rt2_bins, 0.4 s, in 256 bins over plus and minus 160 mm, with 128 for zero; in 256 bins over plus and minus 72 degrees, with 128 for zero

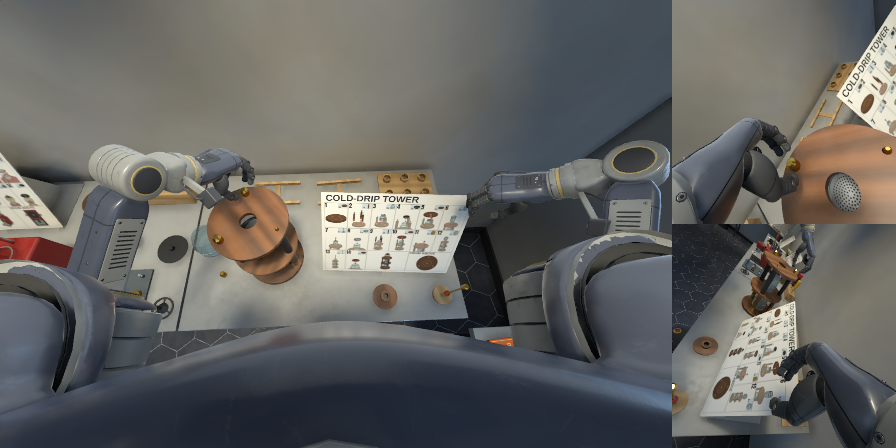R 334 -368 312, 2 5 -100, 34 94 5, 33, tips 15 23 124, 24 70 125, 7 70 125, -10 40 66, -22 39 59. L 416 206 338, 5 -3 -100, -86 51 -6, 34, tips 15 -22 124, 23 -71 125, 6 -72 125, -10 -40 66, -22 -39 59. Base. Head -3 66. Camera 92 -4 828, 41 -2 -91, -5 -100 0

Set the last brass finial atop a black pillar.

0 128 128 128 128 128 128 166 128 128 128 128 128 128 128 128 128 128 128 128 128 128 128 140 167 144 128 128 113 161 128 128 128 128 128 128 128 128 128 128 128 128 128 128 128 128 128 128 128 128
